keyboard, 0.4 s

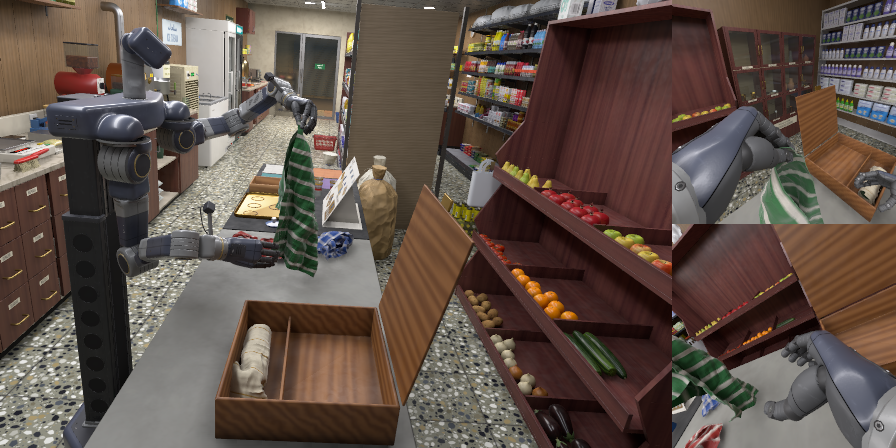R -168 513 1211, 27 35 90, 96 -3 -27, 70, tips 15 4 124, 21 89 125, 4 90 125, -13 90 121, -28 91 108. L -91 210 1497, 4 71 -70, -87 36 32, 0, tips 13 -43 125, 21 -51 126, 4 -51 127, -13 -47 122, -28 -49 109. Base. Camera 745, 3 33 94, 100 -8 0

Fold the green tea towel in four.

R> a3 f7 w5 i5 e3 x1 L> a3 r14 w4 k3 q3 j2
